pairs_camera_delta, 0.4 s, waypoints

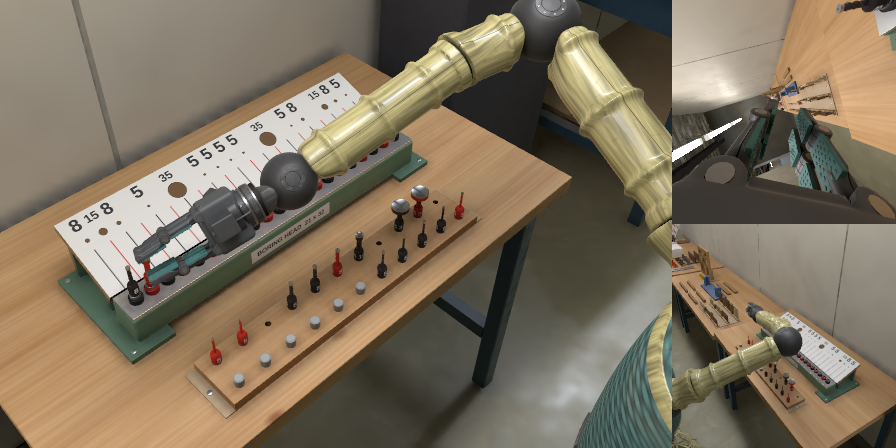R -264 55 1058, -84 51 -18, 44 83 33, 27. Base. Camera 1043, 0 -71 -70

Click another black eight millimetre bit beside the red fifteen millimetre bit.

position x=+37 y=+32 z=+3 rotation rx=+32.7 ry=-19.1 rz=-12.4
